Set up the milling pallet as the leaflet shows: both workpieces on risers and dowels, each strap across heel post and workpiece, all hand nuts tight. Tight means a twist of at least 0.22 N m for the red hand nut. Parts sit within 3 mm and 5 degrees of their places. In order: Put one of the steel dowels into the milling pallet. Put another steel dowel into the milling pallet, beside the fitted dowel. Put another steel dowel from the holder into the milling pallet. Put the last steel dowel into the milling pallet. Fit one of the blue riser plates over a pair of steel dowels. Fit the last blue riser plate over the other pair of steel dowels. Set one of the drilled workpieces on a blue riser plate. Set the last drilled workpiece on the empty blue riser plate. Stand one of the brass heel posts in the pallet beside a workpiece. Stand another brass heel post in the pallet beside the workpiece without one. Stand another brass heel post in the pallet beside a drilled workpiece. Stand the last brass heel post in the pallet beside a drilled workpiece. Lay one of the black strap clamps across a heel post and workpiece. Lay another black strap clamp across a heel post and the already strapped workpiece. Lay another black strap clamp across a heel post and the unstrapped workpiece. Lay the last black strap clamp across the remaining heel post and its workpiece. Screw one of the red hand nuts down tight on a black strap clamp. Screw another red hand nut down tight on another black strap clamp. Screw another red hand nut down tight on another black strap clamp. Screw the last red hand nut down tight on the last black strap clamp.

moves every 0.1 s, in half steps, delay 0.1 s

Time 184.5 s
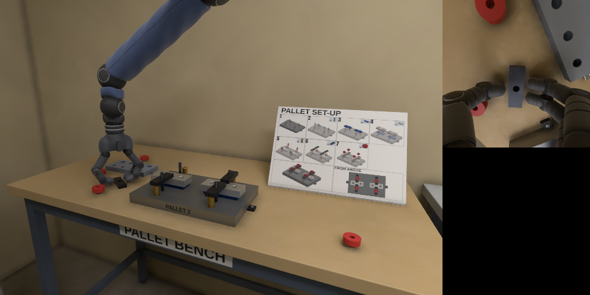C515 R416595478500600500585500553027t500475658i515525660m485524660e496441451

Rt500501500i500498500m500498500
Rt500497500i500495500
Ri500496501m500501501
Rt500499500i500500501m500500501
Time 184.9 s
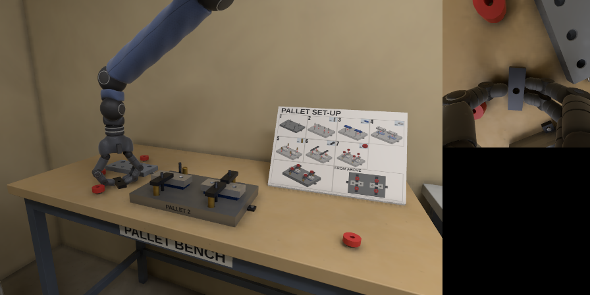C515 R416596478500600500585500553028t500472658i515521660m485524660e497443451

Rt500506498i500498498m500496498
Rt500512495i500493496m500491496
Rt500515494i500489495m500488495
hold
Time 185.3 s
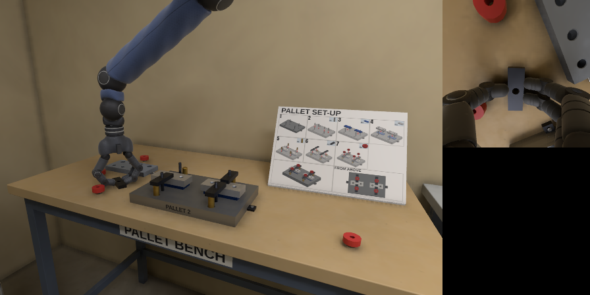C515 R416596478500600500585500553022t500477658i515521659m485522659e497443451

Ri500489496m500489496
Rt500513494
R498498499
hold
R498496499
R498492499
R502480497500504500500
R508462496500510500500
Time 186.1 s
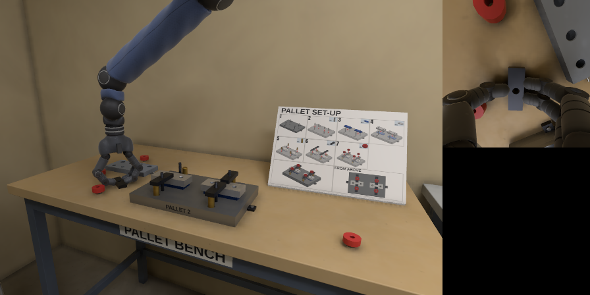C515 R417594478500600500586500552022t500477658i515521660m485522660e497442450

R525444495503518499500
R548432493501526498500
R569430490500534500500
R580438488500540500500
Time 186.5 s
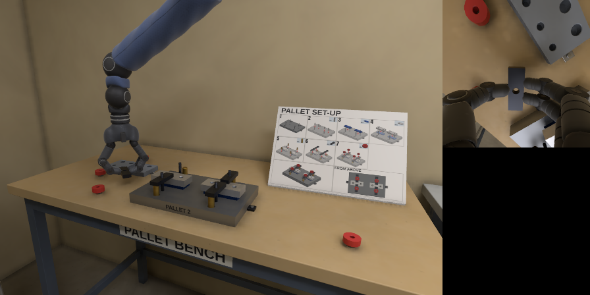C515 R428580476500600501595500532022t500477658i515521660m485522660e509434443

R590448488500544500500e580474438
R593452487498544499500e576474436
R594454488498544499500e573478433
R593456487498544499500e574482429
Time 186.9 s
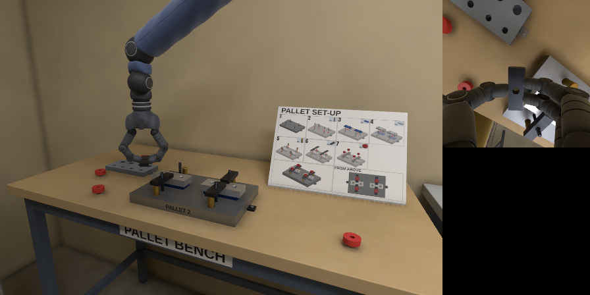C515 R448571474500600500600500499022t500477658i515521660m485522660e526428429

R593462487500544500500e566488429
R593472487500544500500e561494430
R582486489500542500500
R562506490498536499500
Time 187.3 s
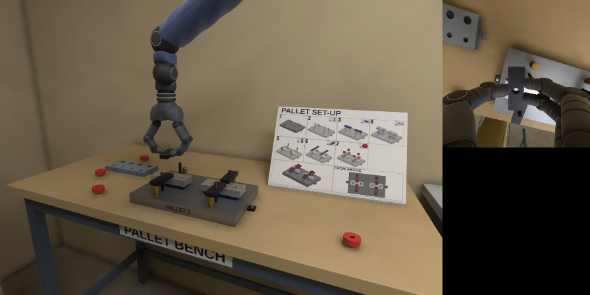C515 R467567471499600501595501468022t500477658i515521660m485522660e539426414

R538518494499526497500
R517520497499518497500
R503512499501510498500
R498502499
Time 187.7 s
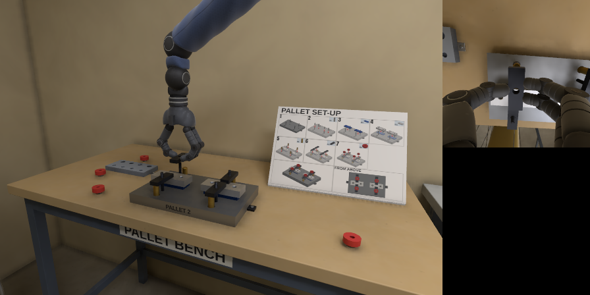C515 R471571471500600500591500458022t500477658i515521660m485522660e542430412

hold
R498496496
hold
hold
hold
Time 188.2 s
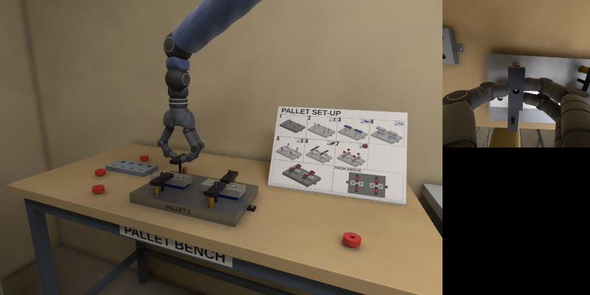C515 R471571471501600500591500458022t500477658i515521660m485522660e542430411

hold
R497496498
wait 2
R496498499500502500500
R496500499500504500500
R496504499500504500500
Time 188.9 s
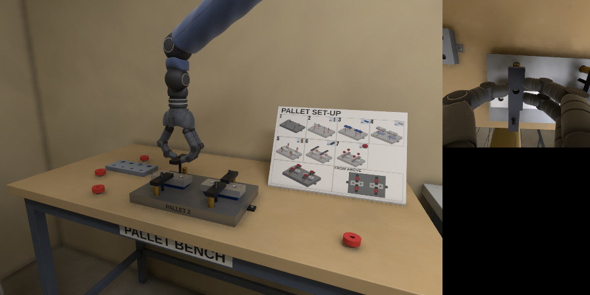C515 R471572471501600500590500456022t500477658i515521660m485522660e542430412

R498506499
R498508499500502500500
R498508499
R497508498
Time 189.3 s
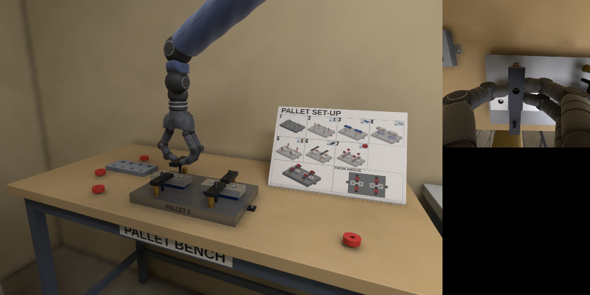C515 R471575471500600500589500455022t500477658i515521660m485522660e541432412

R497506498
R497506498
R497508498
R497508498
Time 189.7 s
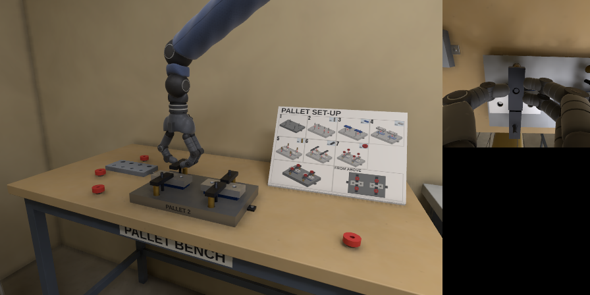C515 R471577471500600500589500455022t500477658i515521660m485522660e541433413

R497508498
R497508498
R497508498
R496506499
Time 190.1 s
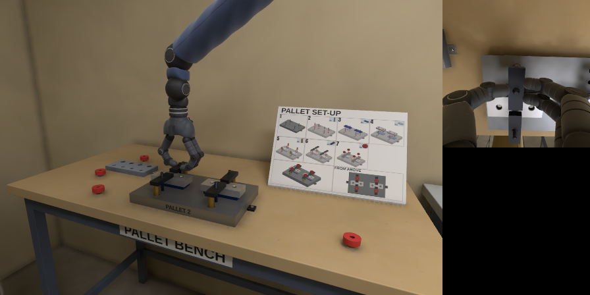C515 R471579471500600500589500455022t500477658i515521660m485522660e541435413

R497506498
R497506498e501522498
Re501518498
R497494498e501500498
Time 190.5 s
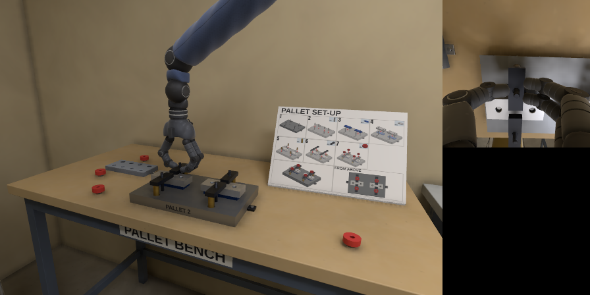C515 R471580471501600500589500455022t500477658i515521659m485522659e541437413

Re500494500
hold
R497496498
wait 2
R497498498t500506497i500494498m500494498
R497500498t500499500i500499500m500499500
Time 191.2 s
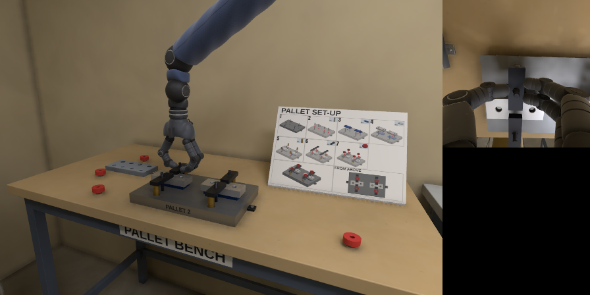C515 R471580471500600500589500455022t500477658i515521660m485522660e541436413

R497498498t500498500i500501500m500501500
R497496498t500497500i500503500m500503500
R497486498t500497500i500504500m500504500
R497472498t500494501i500506500m500505500
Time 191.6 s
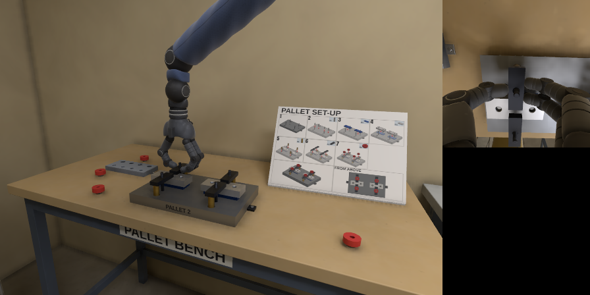C515 R471580471500600500589500455027t500474658i515524660m485525660e541435413

R498458499t500496501
R497448501
R496444502e502472494
R493446507e498470499
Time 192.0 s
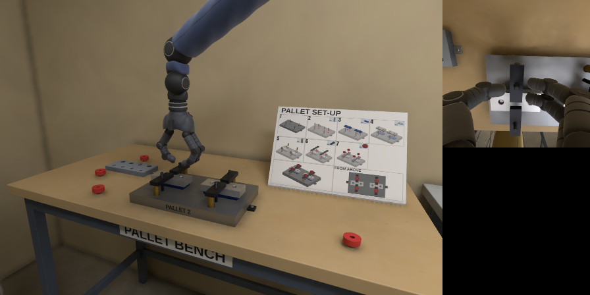C515 R470571471500600501589500455036t500470659i515529660m485529660e542430411

R486454517
R479462524
R480476523
R485486519
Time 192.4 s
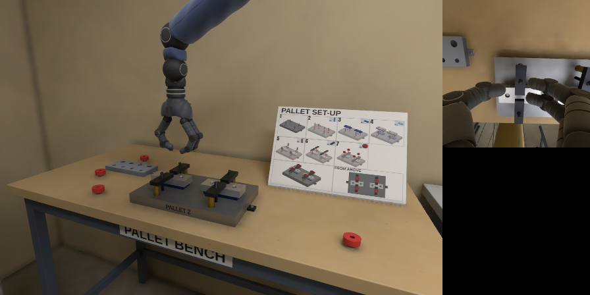C515 R467563475500600500589500455037t500470659i515529660m485529660e539426414

hold
R496496499
hold
hold
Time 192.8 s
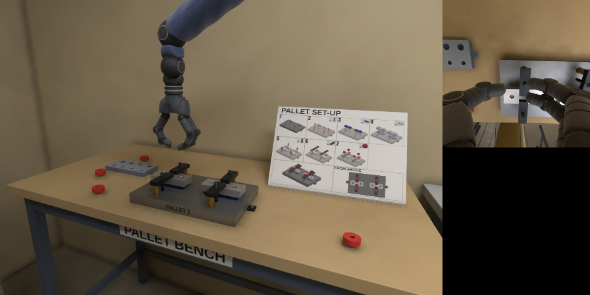C515 R467562477500600500589500455037t500470659i515529660m485529660e539426415

hold
Rt500493507i500507507m500507507
Rt500477516i500526517m500526517
Rt500457519i500547518m500547518
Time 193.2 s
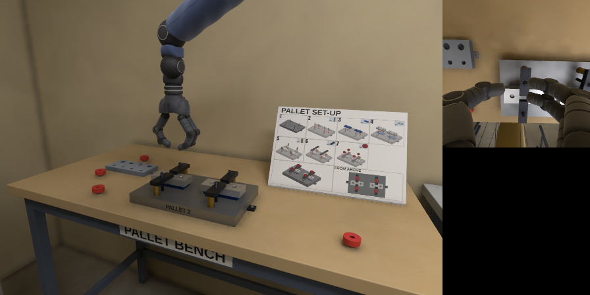C515 R466562477500600500589500455068t500455671i515546673m485546673e539426415

Rt500453512i500551510m500551510
Rt500466503
Rt500480498i500516498
Rt500490498i500505499m500505499
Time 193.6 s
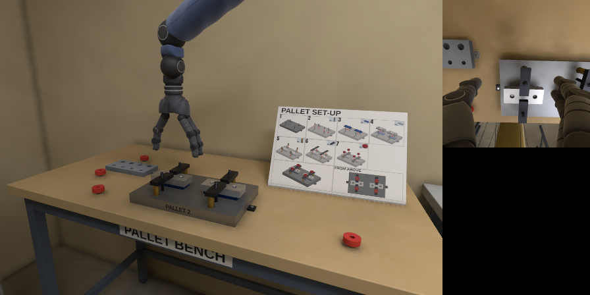C515 R466562477500600500589500455152t500411678i515589679m485589679e539426415

Rt500495498
R496498499t500503499i500497500m500496500
R490498508500496500500t500512500i500488500m500488500
R483496518500494500500t500512500
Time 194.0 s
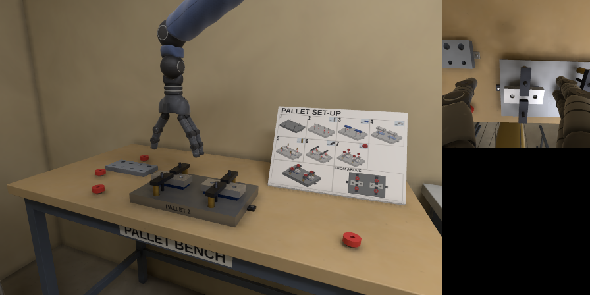C515 R465562479500600500590500457142t500417677i515582679m485581679e538426416

R471496536500490500500t500510499i500490499m500490499
R460496553500488500500t500507499i500490499m500490499
R448496571500484500500t500506500i500489500m500489500e444494559
R440496583500482500500t500506500i500488500m500488500
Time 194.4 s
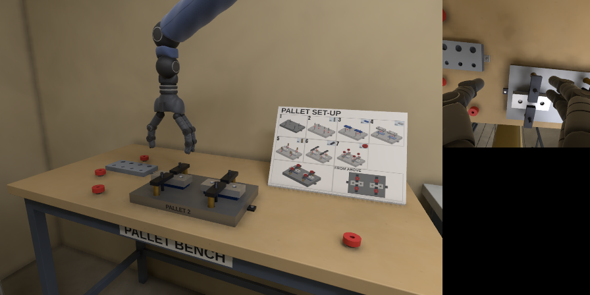C515 R458562489500600500593500464122t500426677i515571678m485570678e529425425

R437494588500482500500t500506500i500488500m500488500
R435496587500482500500t500507500i500488500m500488500
R436496585503482499500t500508500i500488500m500488500
R436496585503480499500t500508500i500488500m500488500
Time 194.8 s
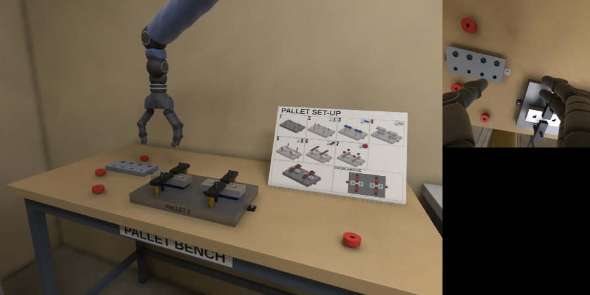C515 R444562510500600499598500479097t500435677i515555678m485554678e513425440

R438500586502480501500t500509500i500488500m500488500
R435506587502482501500t500509500i500488500m500488500
R436514585503482499500t500509500i500488500m500488500e403516556
R437520583503482499500t500509500i500490500m500495500
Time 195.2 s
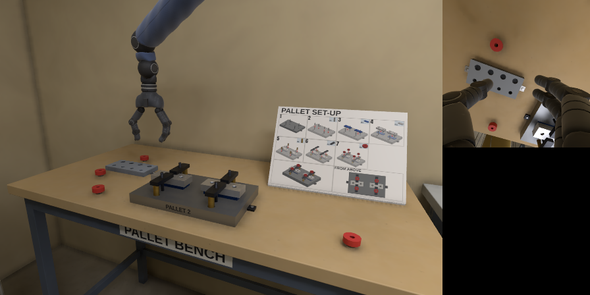C515 R433564527500600499600500491075t500445677i515542678m485542678e493427452

R446534574503482499500t500511500i500495500m500495500
R454548563502482501500t500512500i500497500m500496500
R468552541503484499500t500512500i500498500
R482550524503486499500t500502500i500496500m500497500
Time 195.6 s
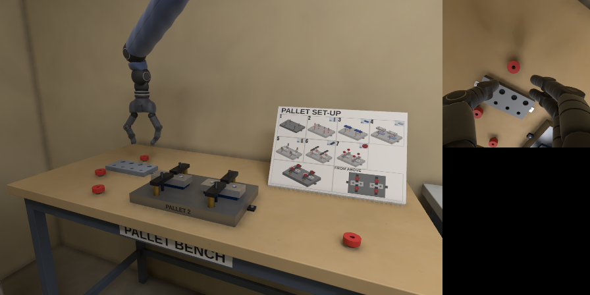C515 R423574541500600499600500506054t500460677i515536678m485536678e476435460

R493538510503490499500t500508498i500491498m500491498
R496524502t500503500i500498500m500498500
R497510498503498499500t500510498i500496499m500495499
Rt500500501i500505501m500504501
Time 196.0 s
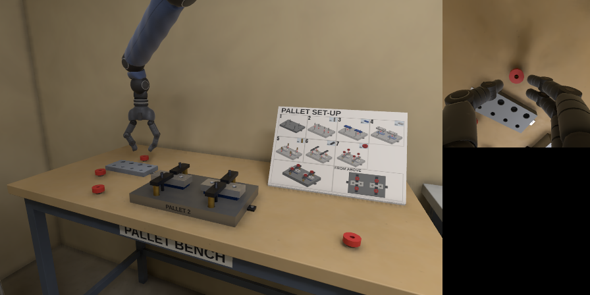C515 R422579542500600499600500509045t500464676i515531678m485532677e473439461

hold
hold
hold
hold
R501496496
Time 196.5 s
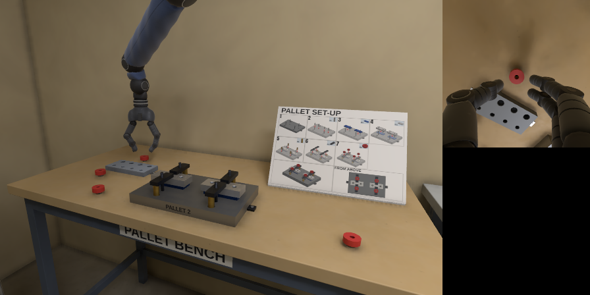C515 R422579542500600500600500509049t500463677i515535678m485535678e473439461

hold
hold
hold
R493502503
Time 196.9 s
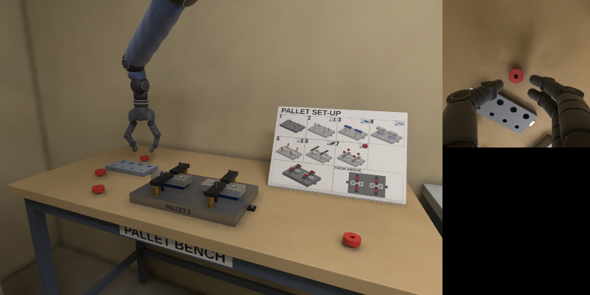C515 R423579542500600500600500509049t500463677i515535678m485535678e473438461

R493508507
R493516507
R494524506500500500500
R496534502
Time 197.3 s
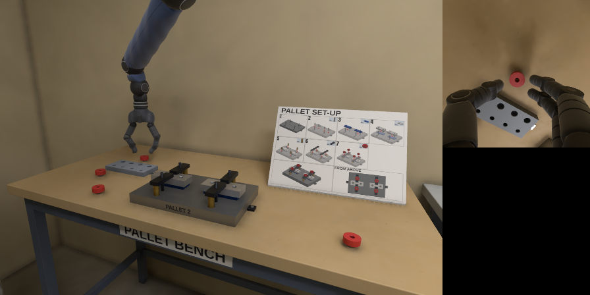C515 R421584544500600499600500510049t500463677i515535678m485535678e470441462

R497538498t500505500i500496500m500496500
R499526497t500511500i500488500m500489500
R499512497t500504499i500497499m500497499
R499504497t500503500i500498500m500498500
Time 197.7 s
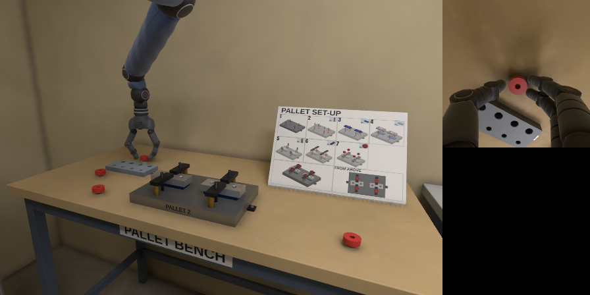C515 R422589544500600500600500510035t500471677i515528678m485528678e469446462

Rt500501500i500499500m500499500
Rt500506499i500495500m500496500
Rt500503500i500497500m500497500
Rt500504500i500495500m500495500
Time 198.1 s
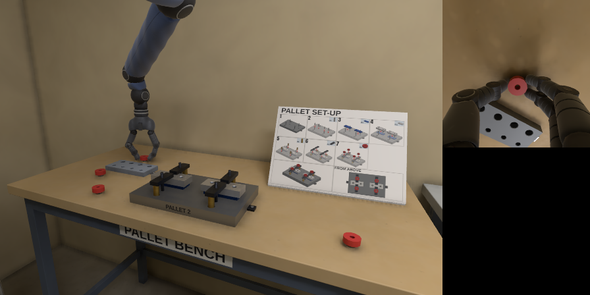C515 R422589544500600500600500510030t500473677i515526678m485526678e469446462

Rt500501500i500499500m500499500
Rt500505498i500497499m500497499
Rt500509497i500494498m500494498
Rt500509497i500493498m500493498
Rt500509497i500492498m500492498
